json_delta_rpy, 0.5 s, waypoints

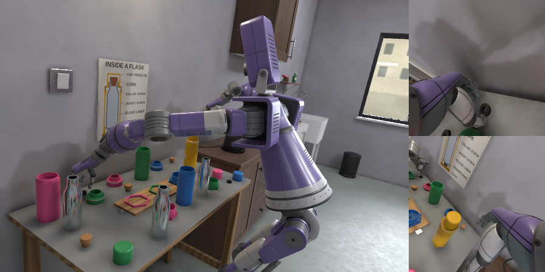R 446 -240 295, 0 0 -100, 96 29 0, 96, tips 15 -11 123, 24 105 124, 6 106 125, -10 40 66. L 656 417 39, 0 0 -100, -70 -71 0, 40, tips 15 -19 125, 24 -74 125, 6 -75 125, -10 -40 66. Base. Camera -246 1052 571, 47 -85 -24, -85 -51 13

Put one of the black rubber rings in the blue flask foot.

{"right": {"thumb": {"thumb_x": -0.1, "thumb_y": -0.7, "thumb_z": 0.1}, "index": {"index_x": -0.4, "index_y": 0.2, "index_z": -0.1}, "middle": {"middle_x": 0.0, "middle_y": -0.2, "middle_z": 0.0}, "ring": {"ring_x": 0.0, "ring_y": 0.0, "ring_z": -0.1}}, "left": {"position": {"x": 0.9, "y": -3.5, "z": -18.3}, "grip": 0.35, "thumb": {"thumb_x": 0.0, "thumb_y": -6.7, "thumb_z": -1.0}, "index": {"index_x": 0.0, "index_y": 2.7, "index_z": -0.5}, "middle": {"middle_x": 0.0, "middle_y": 2.5, "middle_z": 0.0}, "ring": {"ring_x": 0.0, "ring_y": 0.0, "ring_z": -1.5}}}
